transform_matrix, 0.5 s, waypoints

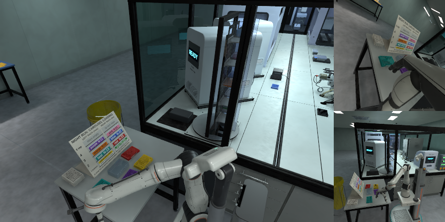R 502 231 99, 0 -1 -100, 73 -69 0, 136, tips 21 -14 176, 34 147 178, 9 147 178, -14 57 94, -30 56 85. Base. Camera -116 588 1094, 43 -73 -53, -87 -50 -1
matrix: 0.689 0.725 0.000 0.502 0.725 -0.689 -0.008 0.231 -0.006 0.005 -1.000 0.099; gripper: 0.136; thumb: 0.021 -0.014 0.176; index: 0.034 0.147 0.178; middle: 0.009 0.147 0.178; ring: -0.014 0.057 0.094; little: -0.030 0.056 0.085
base: 0.000 0.000 0.000

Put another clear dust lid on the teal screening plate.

matrix: 0.925 0.381 -0.004 0.594 0.381 -0.924 -0.015 0.062 -0.009 0.012 -1.000 0.087; index: 0.034 0.146 0.178; middle: 0.009 0.147 0.177; ring: -0.014 0.058 0.093; little: -0.030 0.056 0.084
